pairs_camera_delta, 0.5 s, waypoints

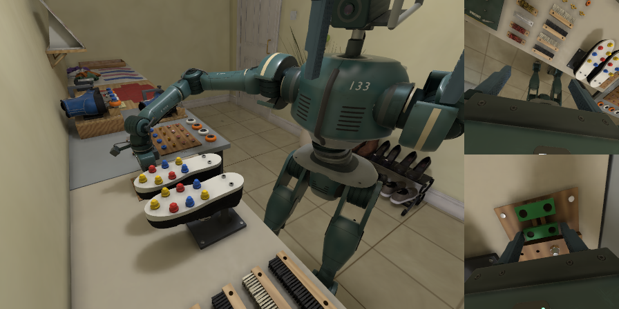R -300 89 819, 0 86 51, -53 -44 73, 69. L 136 -76 217, -1 86 52, -74 -35 58, 110. Base. Camera 527, 1 -86 -52

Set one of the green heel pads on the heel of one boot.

R: position x=+0 y=-6 z=-4 rotation rx=-0.1 ry=+0.0 rz=+0.0 grip=-18
